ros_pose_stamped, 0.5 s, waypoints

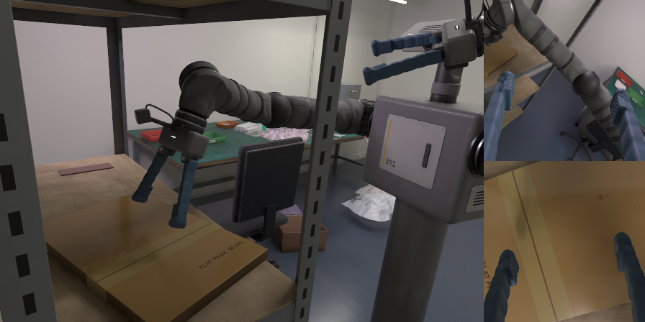R 762 21 76, 39 15 -91, 36 -93 0, 124. L 346 82 367, 58 -76 -29, -66 -65 38, 124. Camera 851 626 370, -37 -88 -31, -92 38 5
right_pose: {position: {x: 0.7620, y: 0.0207, z: 0.0759}, orientation: {x: -0.960, y: -0.180, z: -0.211, w: 0.041}}
right_gripper: {position: 0.1240}
left_pose: {position: {x: 0.3459, y: 0.0823, z: 0.3674}, orientation: {x: 0.777, y: -0.203, z: 0.471, w: 0.364}}
left_gripper: {position: 0.1240}

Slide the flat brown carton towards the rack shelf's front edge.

right_pose: {position: {x: 0.7699, y: 0.0234, z: 0.0738}, orientation: {x: -0.960, y: -0.176, z: -0.214, w: 0.041}}
left_pose: {position: {x: 0.3458, y: 0.0821, z: 0.3675}, orientation: {x: 0.777, y: -0.203, z: 0.471, w: 0.365}}
